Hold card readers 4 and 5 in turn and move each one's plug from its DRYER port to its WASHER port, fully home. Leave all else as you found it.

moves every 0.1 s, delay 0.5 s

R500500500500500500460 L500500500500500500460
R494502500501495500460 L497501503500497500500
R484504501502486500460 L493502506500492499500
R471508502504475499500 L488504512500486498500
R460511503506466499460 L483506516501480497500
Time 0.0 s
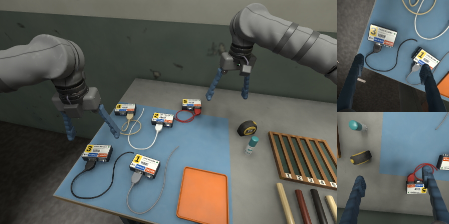C543 R554598374500600500400500493124e614549318 L441603332500600500600500507124e373543284

R453513503507460498463 L480508520501477496500
R450513503508457497500 L478508521501475496500
R448513503508455496500 L478508521500474496500
R448514503508455496500e467525517 L478508521500474496500
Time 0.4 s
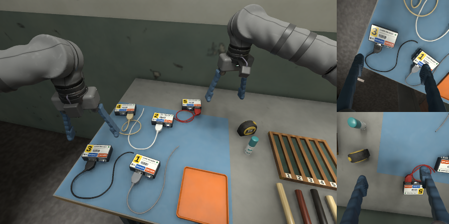C543 R551599374500600501401500485103e613549319 L440604333501600500599499512123e372543284

R448514503507455495500e464526517 L478508521500474496500
R448514503508456494500e462526515 L478508522500474496500
R448514503508456492500e460525514 L478507522499474496500
R448514503508456491500 L478507522499474496500
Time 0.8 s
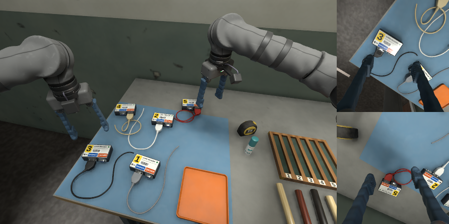C543 R537603375500600509417505444071e606554324 L434606339505600501593495536084e370544281

R448514503508456491500 L478507521499474496500
R448513503508456490500 L477508521499474496500
R448513503508456489500 L478508521498474496500
R448514503508457488500 L478508522498475495500
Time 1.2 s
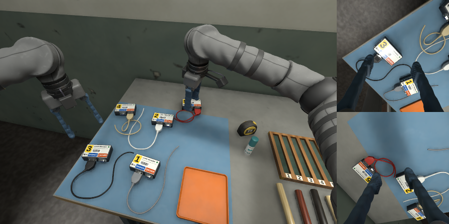C543 R520608376500599517456515412052e594562330 L427609346509600502578492562084e369545280

R448514503508457487500e453524502 L478508522498475495500
R448514503509457486500e453524499 L478508522498475495500
R448513502509457485500e453522498 L478508521497474496500
R448513503509458484500 L478507521497474496500
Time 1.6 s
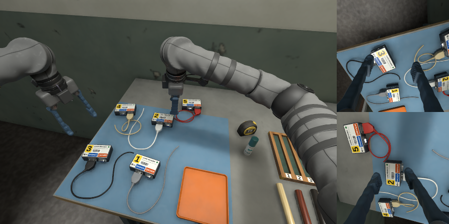C543 R503612377500597525505525403052e581570333 L419611353513599503556490582084e368547279

R448513503509458483500 L478507521497474495500
R448513503509459483500 L478508522497475495500
R448514503508459482500 L478508522496475495500
R448514503508459481500 L478508522496475495500
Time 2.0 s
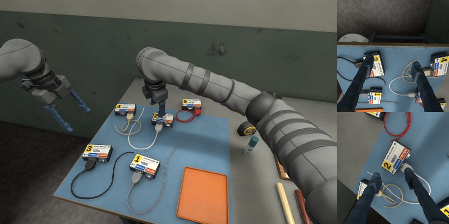C543 R486617378500594533553528420052e565577335 L412614360517598504530491595084e369548280

R453512503508463482500 L480507519496477496500
R461510502507470485500 L483506516497481497500
R474506502505479490500 L489503511498487498500
R486504501 L494502506
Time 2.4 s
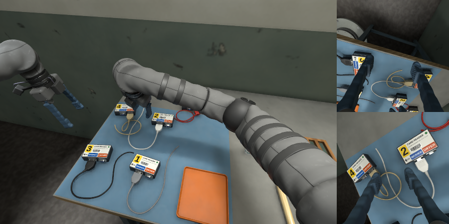C543 R469621379500591542588520457052e550581333 L405616367521598506501494600084e370549282

R494501500502495498500
hold
hold
hold
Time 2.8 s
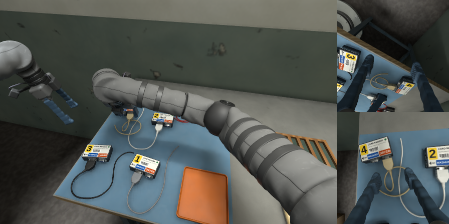C543 R454625380500588548600503495052e536582331 L399618373525597506476500597084e374551286

R501512506
R502523511
R502533516
R501535519
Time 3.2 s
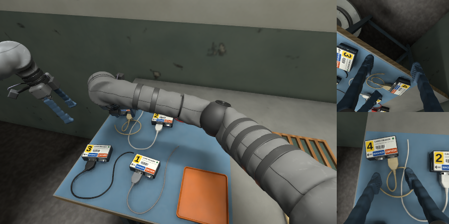C543 R452625380499587550600500502052e533581330 L398619374525597507472500596084e374551286

R500531518
R500526515
R500519510
R500513507
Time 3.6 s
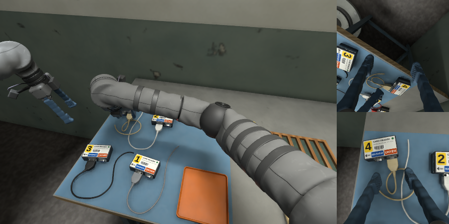C543 R452630382499587550600500502052e533583330 L398619374525597507472500596084e374551286

R500507505
R500506503500500500460
R500505503500500500460
R501505502500499501460
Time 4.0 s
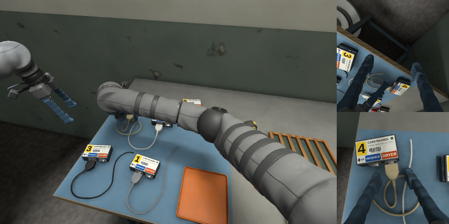C543 R452640388499587550600500502052e532586328 L398619374525597507472500596084e374551286

R500505502500499501460
R498505500500499502470
hold
hold
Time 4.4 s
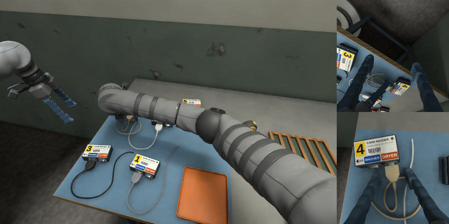C543 R452641389500587550600499502053e531586328 L398619374525597507472500596084e374551287

hold
hold
hold
R500502496497496503500 L509504505
R501501492495491504500 L520507509
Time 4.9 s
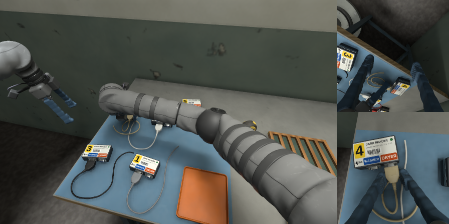C543 R453641389500586551600499502030e531586328 L398619374525597507472500596084e374551286

R503501486494486504500 L533512514
R506501482495482503500 L542514517
R507501480497480501500 L547517519
R508502480499479500500 L549517521
R507503482502481499500 L550517521
R506505485504485499500 L548517520
R504505490504491499500 L542515518
